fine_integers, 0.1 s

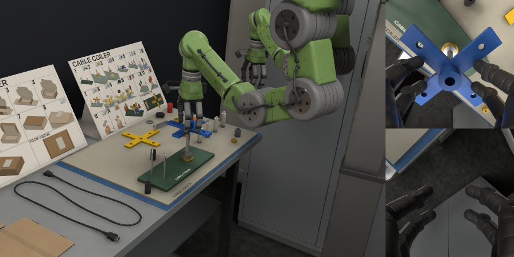R 355 -473 160, 0 0 -100, 71 -71 0, 40, tips 19 -28 147, 18 28 147, -18 27 146, -18 -28 147. L 418 18 151, 0 0 -100, 61 -79 0, 62, tips 16 37 147, 18 -41 147, -18 -39 147, -18 38 147. Base. Camera -95 1259 737, 34 -85 -41, -91 -40 7
35536,-47277,15989,28994,12032,51,4000,1884,-2818,14702,1842,2782,14692,-1842,2745,14626,-1842,-2772,14661,41788,1790,15073,29732,10129,-65,6229,1617,3733,14659,1842,-4096,14675,-1842,-3928,14673,-1842,3849,14667,0,0,0

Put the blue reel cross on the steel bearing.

35560,-47275,15979,28978,12029,73,4062,1885,-2794,14700,1842,2839,14686,-1842,2717,14641,-1842,-2746,14650,41767,1776,14413,29731,10136,-66,4764,1820,1929,14278,1842,-1324,14071,-1842,-1082,14012,-1842,987,13963,-10,-3,1
